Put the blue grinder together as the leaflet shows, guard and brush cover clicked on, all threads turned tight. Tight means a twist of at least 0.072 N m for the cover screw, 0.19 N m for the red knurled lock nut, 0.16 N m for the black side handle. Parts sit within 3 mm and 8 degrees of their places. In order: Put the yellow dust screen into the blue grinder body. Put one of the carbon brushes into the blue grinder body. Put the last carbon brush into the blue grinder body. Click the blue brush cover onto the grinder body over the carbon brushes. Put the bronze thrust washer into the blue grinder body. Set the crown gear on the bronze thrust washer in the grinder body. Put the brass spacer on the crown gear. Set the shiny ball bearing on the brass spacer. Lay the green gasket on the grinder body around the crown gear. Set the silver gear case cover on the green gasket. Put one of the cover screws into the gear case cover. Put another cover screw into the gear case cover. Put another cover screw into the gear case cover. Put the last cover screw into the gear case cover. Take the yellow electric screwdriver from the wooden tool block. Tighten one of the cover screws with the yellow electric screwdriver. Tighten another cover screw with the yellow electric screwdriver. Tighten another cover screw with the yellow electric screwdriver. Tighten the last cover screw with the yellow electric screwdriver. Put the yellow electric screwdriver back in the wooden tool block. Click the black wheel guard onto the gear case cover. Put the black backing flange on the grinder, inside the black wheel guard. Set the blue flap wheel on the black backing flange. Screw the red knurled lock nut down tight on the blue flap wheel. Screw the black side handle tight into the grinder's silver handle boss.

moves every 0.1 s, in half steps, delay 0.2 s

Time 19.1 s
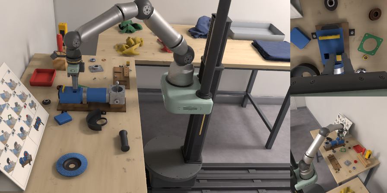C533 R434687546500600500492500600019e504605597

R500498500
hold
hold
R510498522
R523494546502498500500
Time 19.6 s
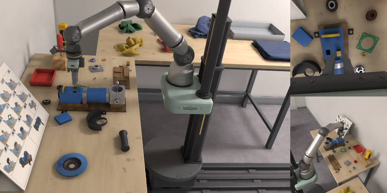C533 R434682546500600500492500600019e506604597

R537492571502494498500
R546498587503492494507
R550500598503490494500
R552502598503488494500
R552504598503488492500
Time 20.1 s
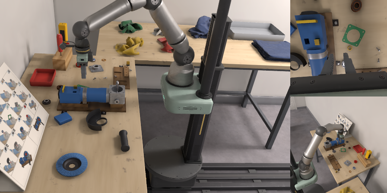C533 R443681563502600502487499599026e513595606

R550506598503486492500
R551508596503486492500
R553508596504486490500
R550508598504486490500
R550510598503484492500
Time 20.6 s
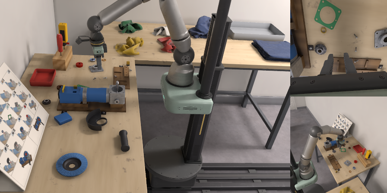C533 R457683591508600505474497597026e527586617

R551512596503484492500
R551512596504486490500
R550514598504486490500
R551516596503486492500
R551518596501488492500
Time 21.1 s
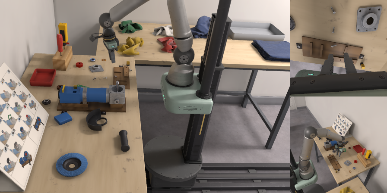C533 R472686618515598509460498592026e538581623

R551520594501490492500
R548524589503490494500
R543524580503492494500
R532522562501496496500
R523520542500498498500
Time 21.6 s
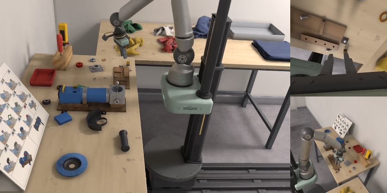C533 R486692644520597512450499587026e545580627

R511510520
R503502505
hold
hold
R500524500500510500500
R502546502500518500500
